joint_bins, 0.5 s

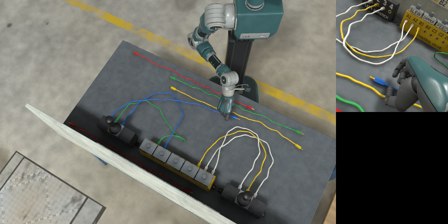R joints -20 16 -26 126 -19 -69 61, 363 -74 27, 11 23 -97, 92 -40 1, 13, tips 17 27 106, 17 67 108, 6 43 74, -10 41 66, -21 39 59. Torso joints 783. Base. Camera 1052 -250 1760, -38 -9 -92, -3 100 -9

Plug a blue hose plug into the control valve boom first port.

131 125 126 123 127 128 128 34 128 128 128 128 128 128 128 128 128 128 128 128 128 128 128 128 128 128 128
